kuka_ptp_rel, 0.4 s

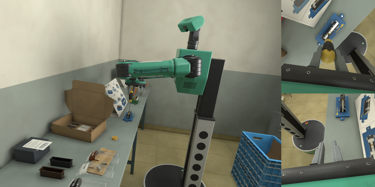R joints 8 67 -20 94 -66 84 -96, 443 -407 162, -15 73 -67, 98 20 -1, 19. L joints 82 9 -95 100 -101 84 31, 482 -80 229, 3 -2 -100, -87 -49 -1, 31. Torso joints 791. Base. Camera 243 1293 623, 11 -96 -27, -99 -14 9

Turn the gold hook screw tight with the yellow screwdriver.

L: PTP_REL {A1 1.94, A2 -0.31, A3 -1.96, A4 -1.14, A5 2.55, A6 -2.30, A7 -51.60}
L: GRIP(21.4)
